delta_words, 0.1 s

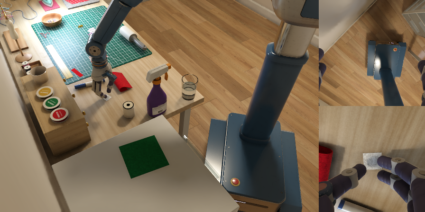R -228 827 874, 1 100 0, -62 0 -78, 15, tips 0 -16 146, 12 16 147, -12 15 147. L 628 373 349, 0 100 0, -97 0 23, 126, tips 0 75 145, 12 -74 147, -12 -74 147. Camera 859, 0 72 69, 100 0 0

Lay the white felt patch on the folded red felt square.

R left 1 down 10 near 1 tipleft 1 open 1t500499500i500500500m500500500 L right 0 tipaway 0
